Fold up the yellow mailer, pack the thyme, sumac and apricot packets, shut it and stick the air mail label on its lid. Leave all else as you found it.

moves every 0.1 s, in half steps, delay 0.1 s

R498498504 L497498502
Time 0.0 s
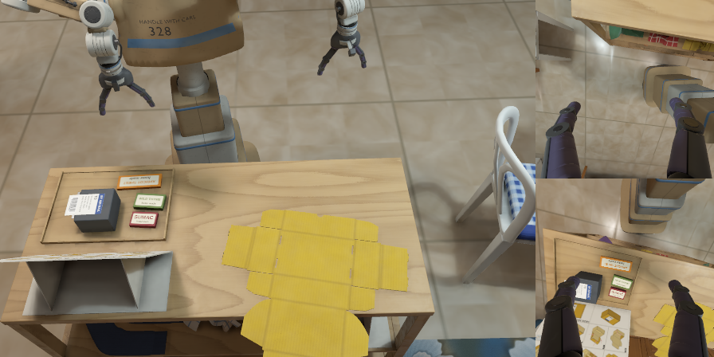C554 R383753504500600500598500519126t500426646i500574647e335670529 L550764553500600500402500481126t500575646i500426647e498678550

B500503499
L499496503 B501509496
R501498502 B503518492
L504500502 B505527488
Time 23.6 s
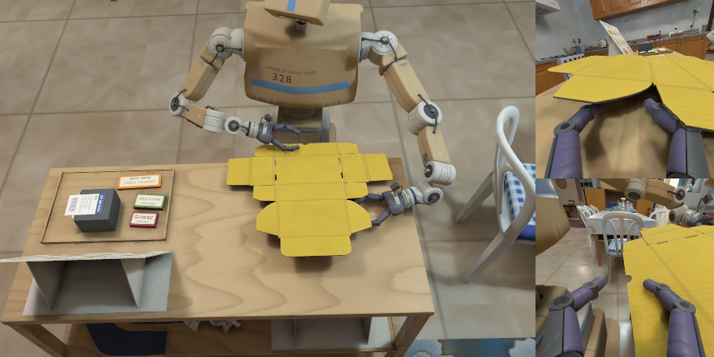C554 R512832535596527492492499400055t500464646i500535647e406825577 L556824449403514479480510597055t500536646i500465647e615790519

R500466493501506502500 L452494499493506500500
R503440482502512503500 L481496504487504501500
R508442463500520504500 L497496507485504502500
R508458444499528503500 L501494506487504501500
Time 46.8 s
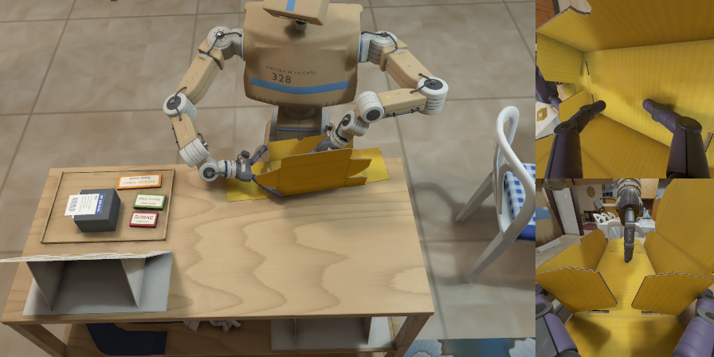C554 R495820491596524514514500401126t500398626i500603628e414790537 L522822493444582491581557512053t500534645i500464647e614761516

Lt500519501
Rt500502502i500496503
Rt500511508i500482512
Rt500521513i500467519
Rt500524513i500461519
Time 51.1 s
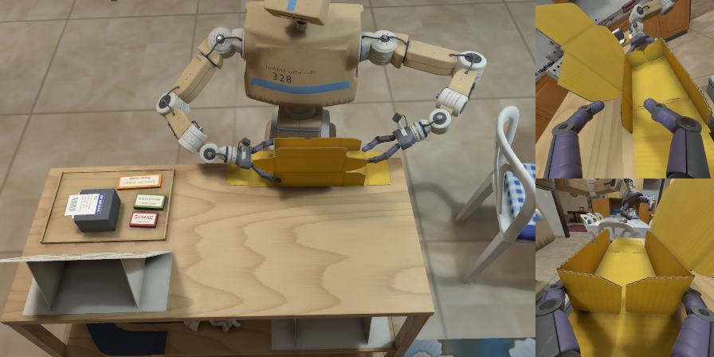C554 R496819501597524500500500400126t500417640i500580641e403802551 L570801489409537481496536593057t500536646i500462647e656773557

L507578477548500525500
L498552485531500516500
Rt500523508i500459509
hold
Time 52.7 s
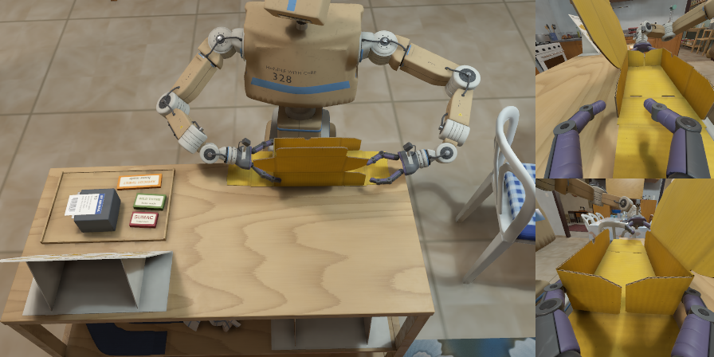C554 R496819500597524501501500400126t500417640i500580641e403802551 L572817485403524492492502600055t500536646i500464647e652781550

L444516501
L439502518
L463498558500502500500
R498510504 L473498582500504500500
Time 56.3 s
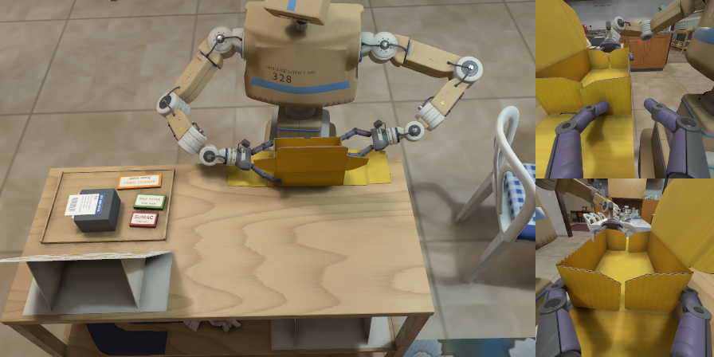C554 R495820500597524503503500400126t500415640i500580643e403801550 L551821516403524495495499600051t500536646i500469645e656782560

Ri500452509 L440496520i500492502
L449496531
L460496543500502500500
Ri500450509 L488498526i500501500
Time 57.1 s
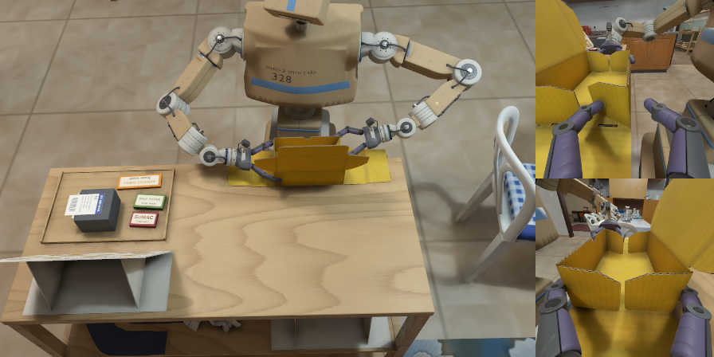C554 R495820500597524503504500400126t500415640i500579643e404801550 L551821518403524493492500600058t500536646i500462647e656782560

L607498503493498504500
L606502506479498504500
L597508509452494494500
L592512512432488488500
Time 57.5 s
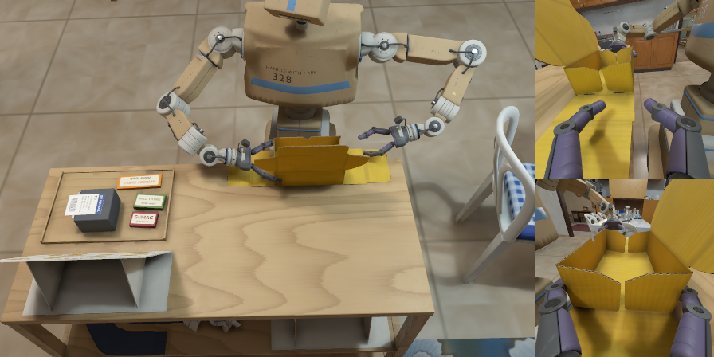C554 R495820500597524503504500400126t500415640i500579643e404801550 L574821518403522487489512599056t500536646i500464647e660772573

L591514515423486486500
L583524510422488484500e501488525
L567544506422490484500e502520499
L546566498422494484500
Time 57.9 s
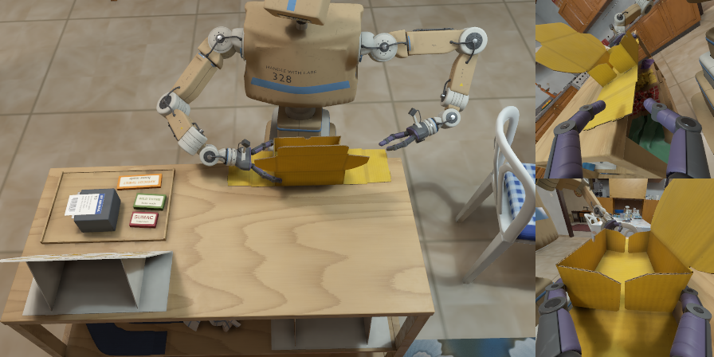C554 R495820500597524503503500400126t500415640i500579643e404801550 L595828519409518464486571570056t500536646i500464647e661766582

L525584492427498484500
L509576492442500486500
L501540497470500493500
hold
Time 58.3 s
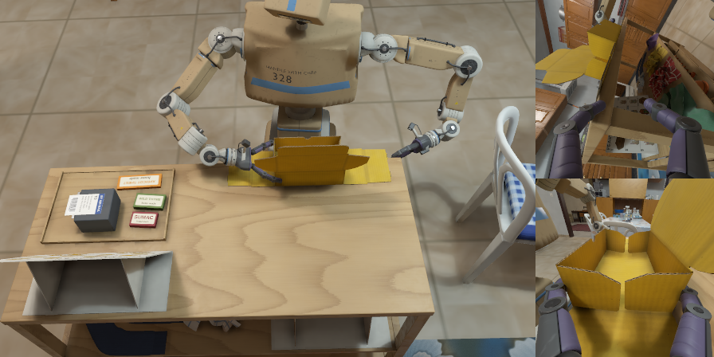C554 R495820500597524503503500400126t500415640i500579643e404801550 L599842518410511458494593536056t500536646i500464647e660779573

hold
hold
L472498500
L445498498
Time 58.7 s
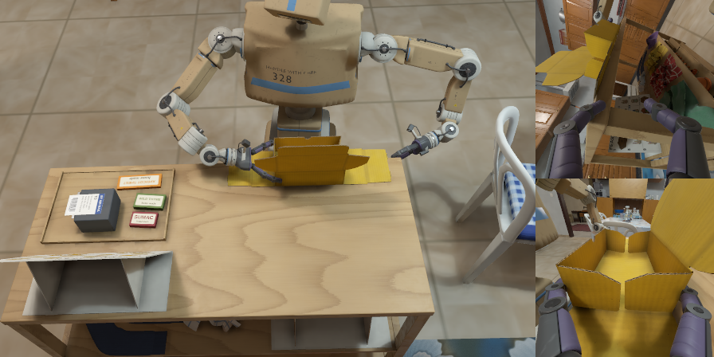C554 R495820500597524503503500400126t500415640i500579643e404801550 L597842518410510458494593535056t500536646i500464647e659781572

L435496497
L441492499
L457470498499506498500
L477448497496514498500i500500499
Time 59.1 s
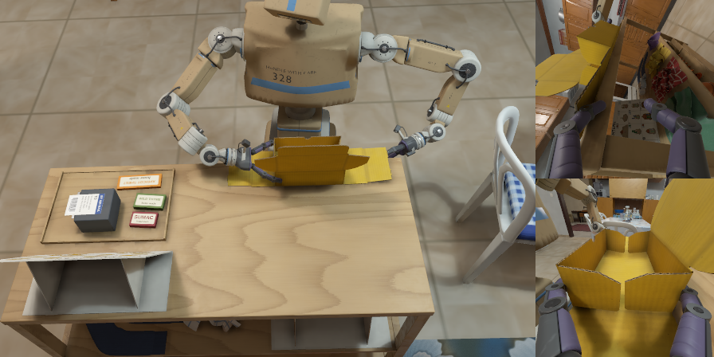C554 R495820500597524503503500400126t500415640i500579643e404801550 L585840517409510459494594535055t500536646i500464647e659780571

L485436498496518498500
L485434498495518496500
L476438496491518489500
L465438493489518481500
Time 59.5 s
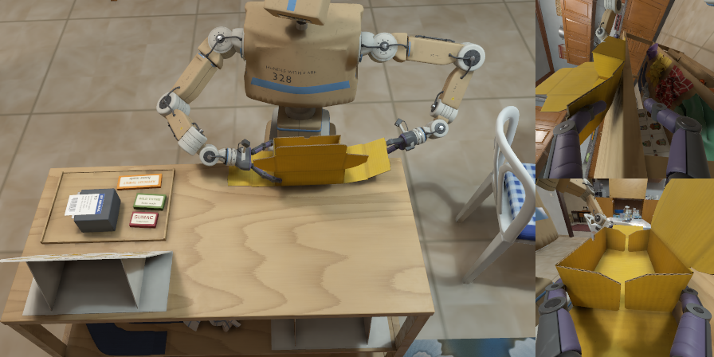C554 R495820500597524503503500400126t500415640i500579643e404801550 L582828516406511469501595532054t500536646i500465646e661774574

L462438495488516477500
L459436494487518475500
L448438487483528468500i500499501
L435438481481534458500i500498501
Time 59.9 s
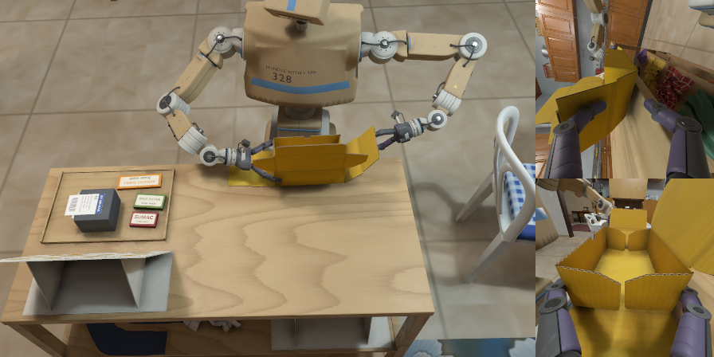C554 R495820501597524503503500400126t500415640i500579643e404801550 L571814514406528483525595518054t500536646i500466646e661769575

L427444476484532451500
L431452474490526452500i500497501e460510372
L455468483495514468500
L484488496499504487500i500497501
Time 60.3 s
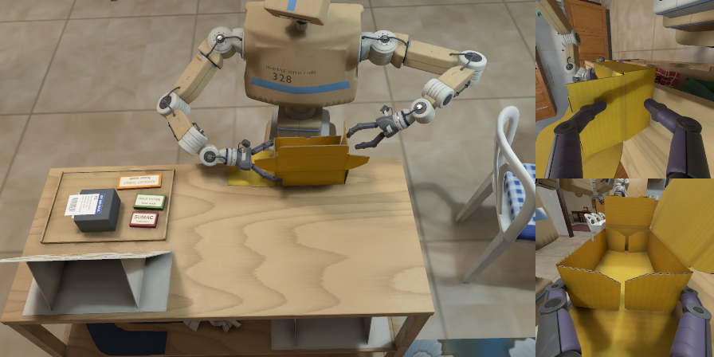C554 R496820500597524504504500400126t500415640i500579643e404801550 L559805509416555496555584502055t500536646i500465647e655771555

hold
Li500498500
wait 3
L499500503
hold
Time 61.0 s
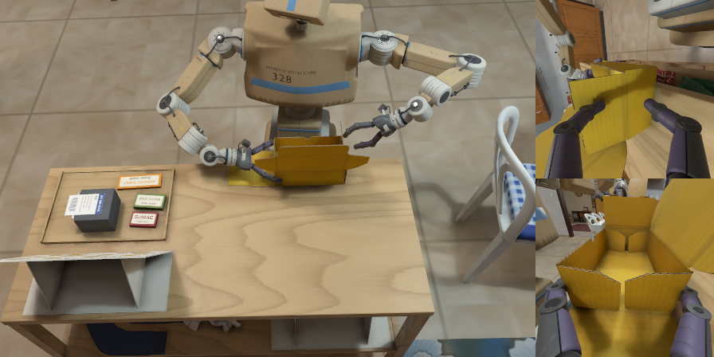C554 R496820500597524503504500400126t500415640i500579643e404801550 L558805509417556497556583502056t500536646i500464647e655771554

Li500500499
hold
hold
hold
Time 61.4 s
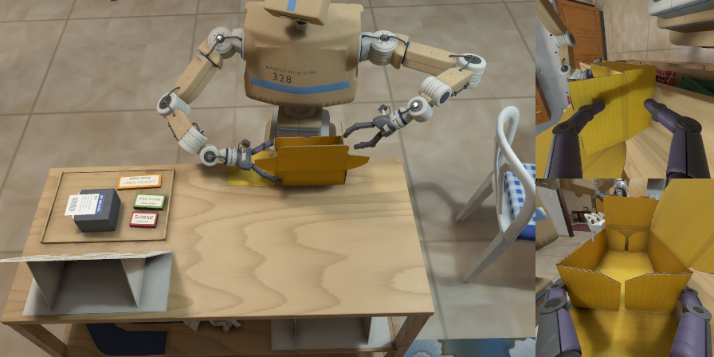C554 R496820501597524503504500400126t500415640i500579643e404801550 L558805509417556497556583502056t500536646i500464646e655771554

R499502503t500517507i500475508 Li500501500
R499500503t500501500i500500501 Li500501501
R499498503t500498499i500502499
R499496503t500496497i500503497
R499494503t500491493i500509493
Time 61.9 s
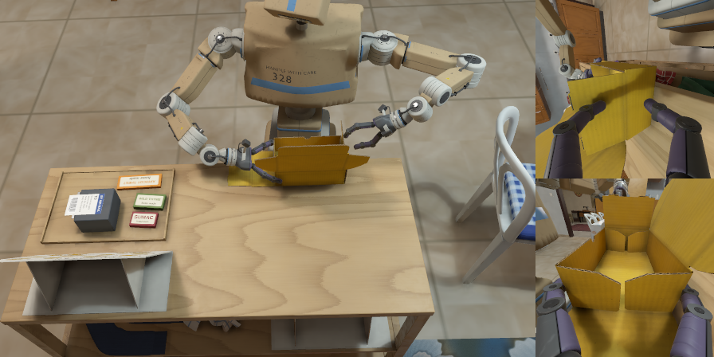C554 R496820501597524503503500400126t500412638i500583641e404801550 L558806509417556497556583502055t500536646i500465647e655771554

Rt500493493i500511492
Rt500495495i500511493
Rt500499498i500507495
R499498503
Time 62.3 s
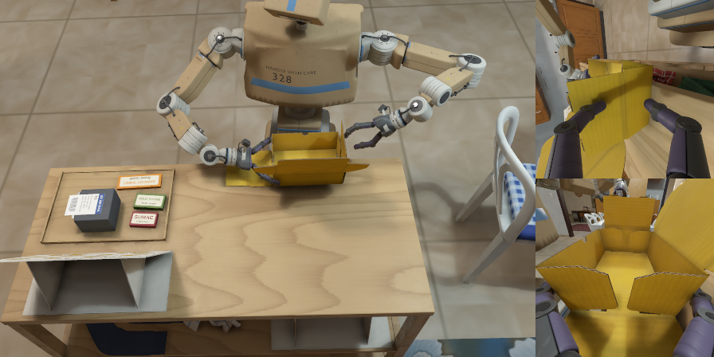C554 R496819501597524503504500400126t500404631i500593634e404801550 L558805509417556497556583502055t500536646i500465647e655771554

Rt500503502i500496503 Li500499500
R497498502t500508505i500487507
R495498503t500514509i500476512
Rt500516509i500472512
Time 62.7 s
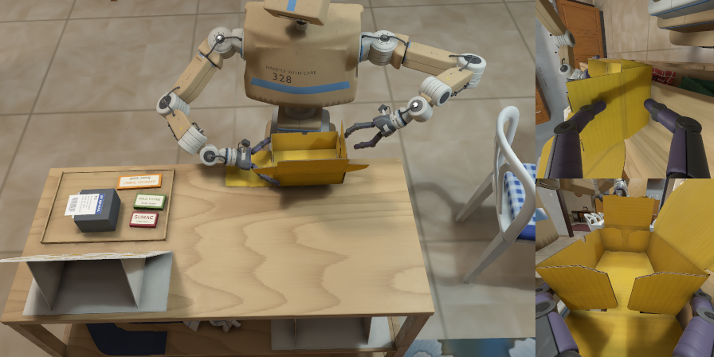C554 R495820501597524503503500400126t500408633i500587638e403801550 L558805509417556497556583502055t500536646i500465647e655771554

Rt500508505i500485507
Rt500504503i500495502
Rt500512508i500490506
R500496500t500507505i500494504
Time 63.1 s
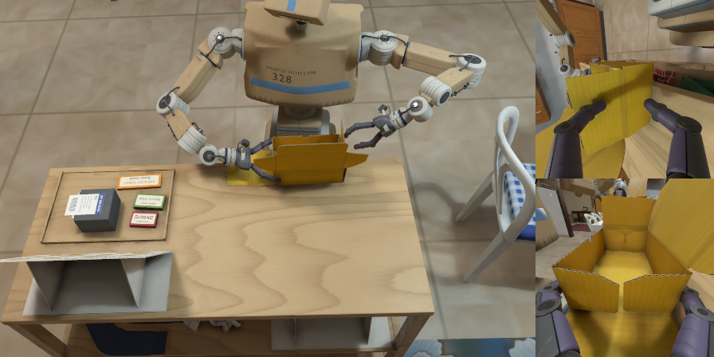C554 R495820501597524503503500400126t500413637i500579642e403801550 L558805509417556497556583502055t500536646i500465647e655771554

R501496497t500500499i500498500
R501498497t500497496i500499500
Rt500495495i500502500 Li500498500
Rt500491493i500510496
